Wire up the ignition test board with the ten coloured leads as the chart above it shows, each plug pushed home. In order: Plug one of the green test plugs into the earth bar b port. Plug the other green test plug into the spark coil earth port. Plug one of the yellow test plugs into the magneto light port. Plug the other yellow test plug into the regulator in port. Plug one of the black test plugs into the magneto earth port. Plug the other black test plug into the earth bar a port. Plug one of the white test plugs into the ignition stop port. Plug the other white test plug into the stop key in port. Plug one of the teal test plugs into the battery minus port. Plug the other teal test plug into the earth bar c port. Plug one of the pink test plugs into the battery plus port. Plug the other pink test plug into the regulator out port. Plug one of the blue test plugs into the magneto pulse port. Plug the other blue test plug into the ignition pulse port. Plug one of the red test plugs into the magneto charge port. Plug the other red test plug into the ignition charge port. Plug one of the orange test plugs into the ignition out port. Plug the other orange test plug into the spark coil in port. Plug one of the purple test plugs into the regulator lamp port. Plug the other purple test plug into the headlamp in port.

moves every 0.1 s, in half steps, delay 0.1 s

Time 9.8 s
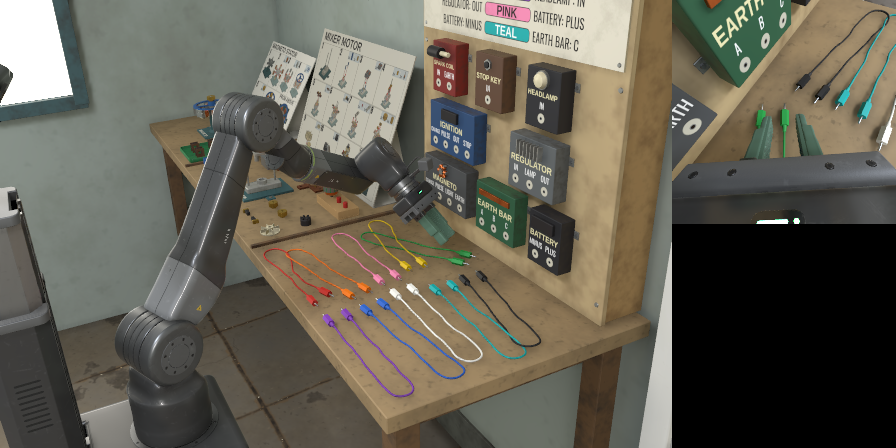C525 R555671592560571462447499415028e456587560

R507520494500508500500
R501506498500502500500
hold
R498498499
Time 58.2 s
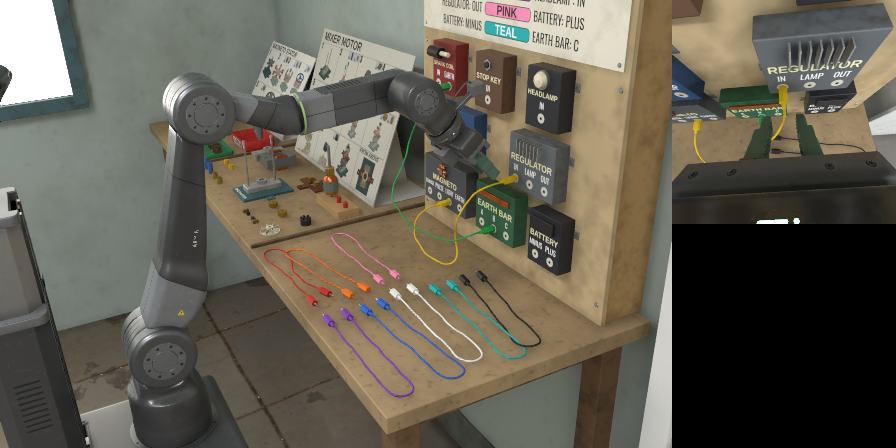C525 R566620561559575529544500410029e441569523

R469560492496456507500
R489576499499450502500
R497576503502448499500
R502578506504448499500
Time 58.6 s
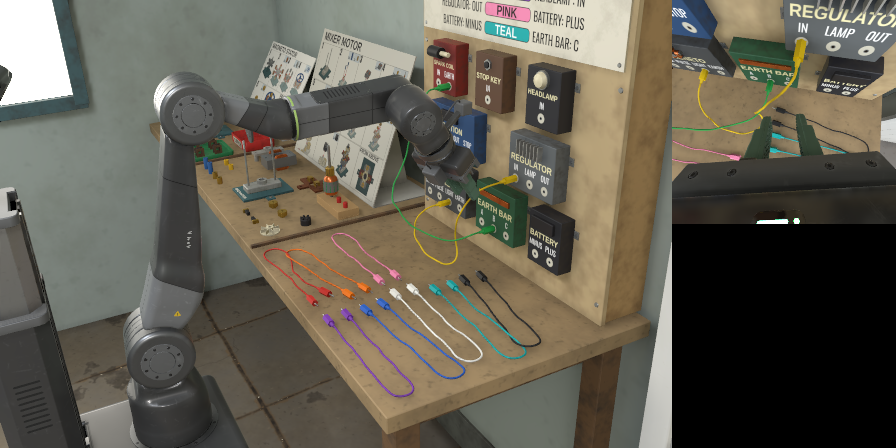C525 R558630558544580541568500426029e441569520

R502576506503450497500
R502574506503450497500
R503570505505450497500
R505568505506450498500
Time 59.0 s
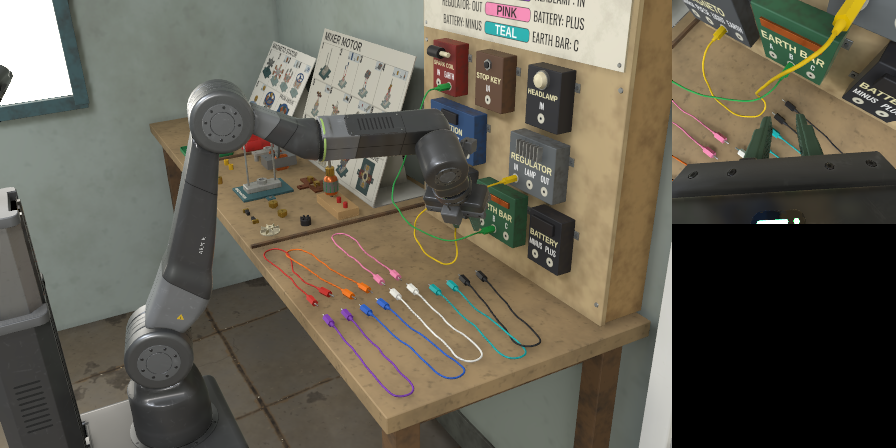C525 R558648559527578557590500457029e454573520

R505564505508450498500
R508556506510450497500
R508550508510452499500
R505548511508456500500
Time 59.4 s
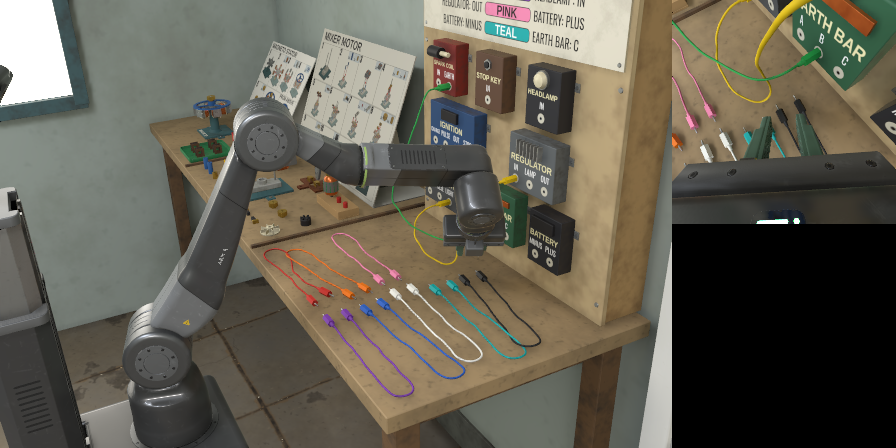C525 R560662560504574567600500494029e471582520

R500548515506464500500
R494542516502472499500
R493534512500480500500
R494518508500490500500
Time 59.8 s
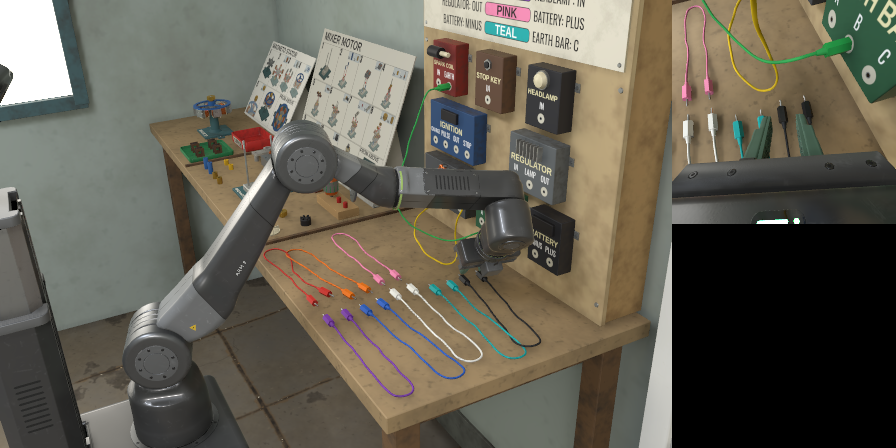C525 R561673563484571569597500522029e484592522

hold
hold
hold
R494514510500498500500
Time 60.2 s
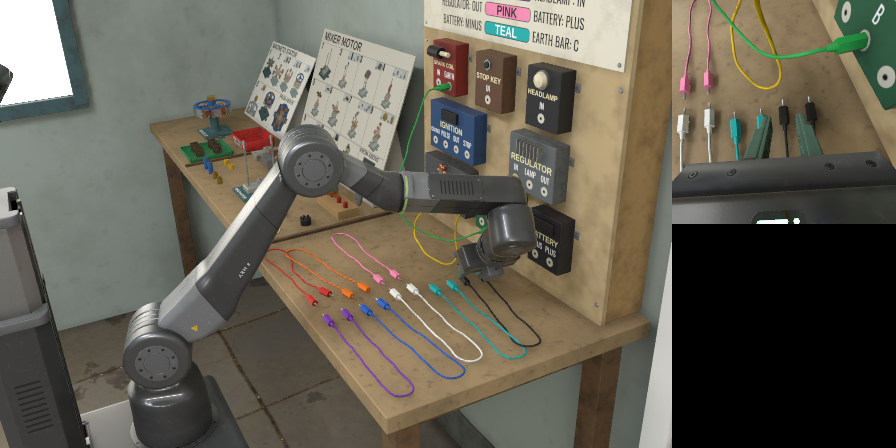C525 R560675564481571568596500527029e486594522

R491528521
R491530521500498500500
R493522512500498500500
R495512505
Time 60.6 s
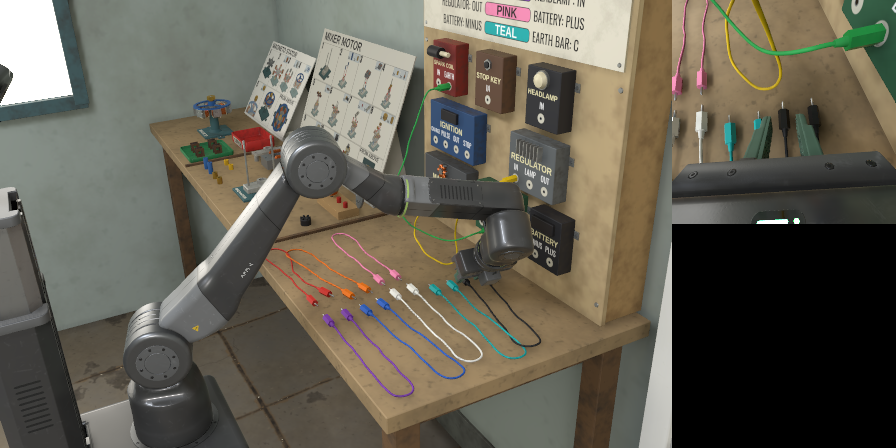C525 R559680567480571568596500528029e487596524

hold
hold
R498498499500500500471
hold
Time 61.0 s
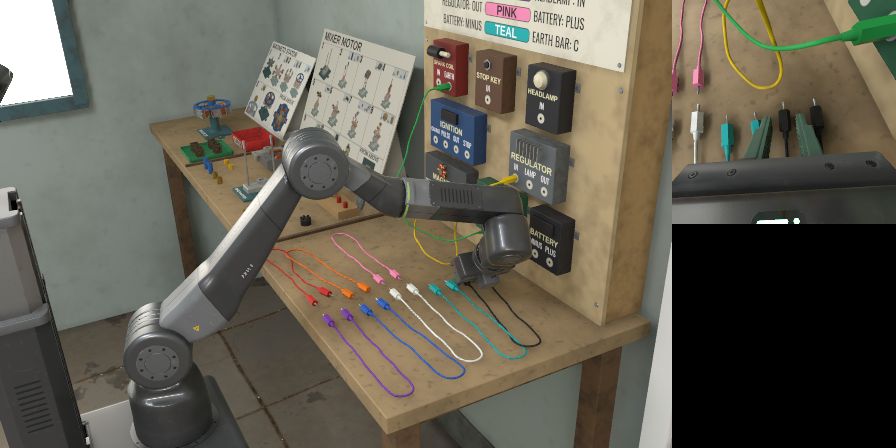C525 R559682568480571568596500529029e487596525

hold
hold
hold
hold
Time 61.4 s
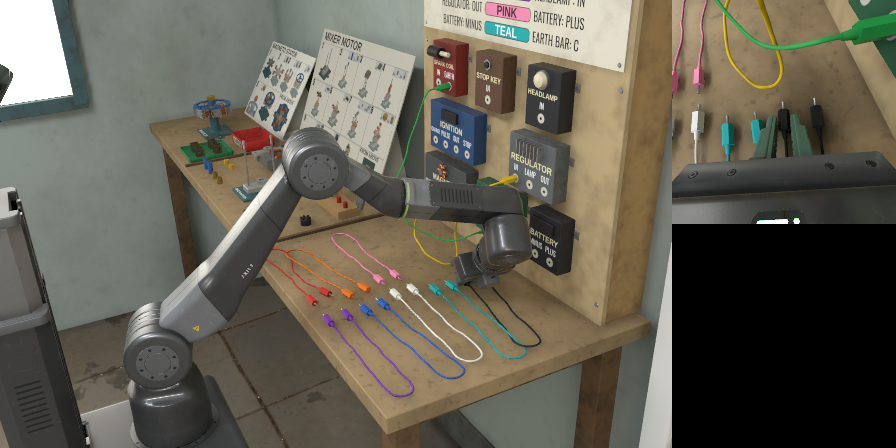C525 R559682568479571568596500529014e487596525

hold
hold
R482478494500508500500
R462458489500518500500
R438442485499530498500
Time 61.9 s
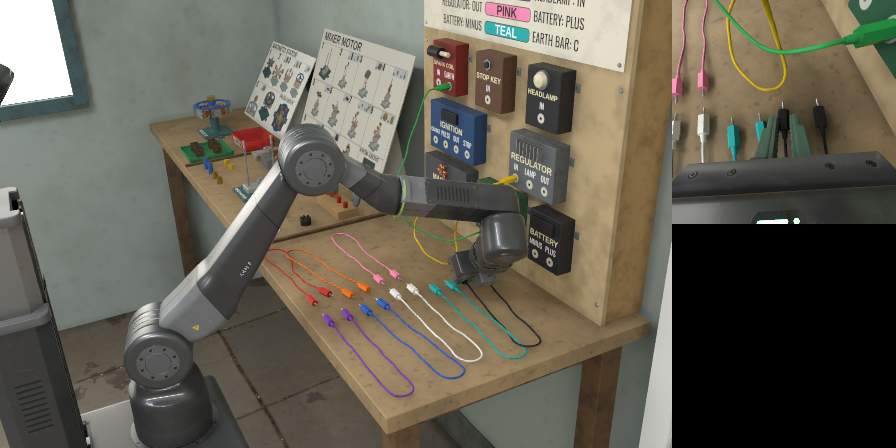C525 R557679567482571569597501524013e485594524

R420440486500540500500
R409446491500548500500
R408456497500550500500
R421466506498548501500
